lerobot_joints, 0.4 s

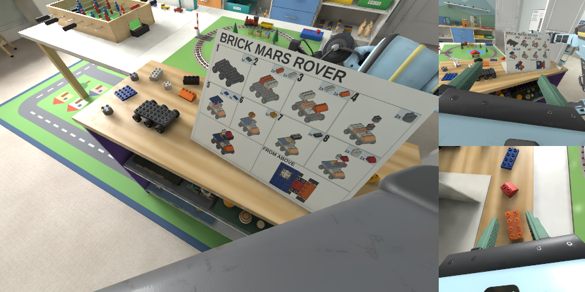R joints 105 62 -77 83 -70 56 -47, 623 -338 51, 34 55 -76, 85 -53 -1, 54. L joints 44 44 24 114 -55 81 -51, 443 311 242, 28 -96 -7, -96 -27 -10, 110. Torso joints 311. Base. Camera 212 -22 440, 54 -17 -82, -30 -95 0
{"right_j1.pos": 105.1, "right_j2.pos": 61.9, "right_j3.pos": -76.5, "right_j4.pos": 83.3, "right_j5.pos": -69.7, "right_j6.pos": 56.0, "right_j7.pos": -46.8, "right_grip.pos": 49, "left_j1.pos": 43.5, "left_j2.pos": 43.8, "left_j3.pos": 23.8, "left_j4.pos": 113.6, "left_j5.pos": -55.5, "left_j6.pos": 80.6, "left_j7.pos": -50.8, "left_grip.pos": 100, "t1.pos": 310.6, "forward.pos": 0.0, "left.pos": 0.0, "turn_left.pos": 0.0}

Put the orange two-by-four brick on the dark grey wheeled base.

{"right_j1.pos": 102.5, "right_j2.pos": 61.4, "right_j3.pos": -76.7, "right_j4.pos": 82.5, "right_j5.pos": -69.8, "right_j6.pos": 53.9, "right_j7.pos": -48.5, "right_grip.pos": 43, "left_j1.pos": 43.5, "left_j2.pos": 43.8, "left_j3.pos": 23.8, "left_j4.pos": 113.6, "left_j5.pos": -55.5, "left_j6.pos": 80.6, "left_j7.pos": -50.8, "left_grip.pos": 100, "t1.pos": 310.6, "forward.pos": 0.1, "left.pos": 0.1, "turn_left.pos": 0.0}
